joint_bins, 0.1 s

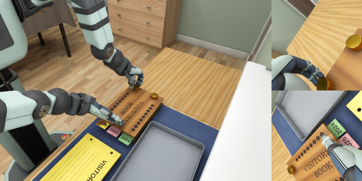R joints 92 8 59 106 7 28 79, 435 178 146, 19 98 -3, 33 -9 -94, 26, tips 47 87 62, 22 121 81, 4 129 85, -15 121 82. L joints 121 -7 -3 122 30 3 87, 394 338 73, 0 -1 -100, -15 -99 1, 20, tips 13 -25 104, 20 -59 105, 5 -56 105, -8 -34 49. Torso joints 732. Base. Camera 717 -154 595, -40 61 -68, 84 55 1

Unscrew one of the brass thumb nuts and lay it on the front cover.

128 128 128 128 128 128 128 89 128 128 128 128 128 128 128 128 127 128 128 128 124 135 132 110 133 93 151 17 128 128 128 128 128 128 128 128 128 128 128 128 128 128 128 128
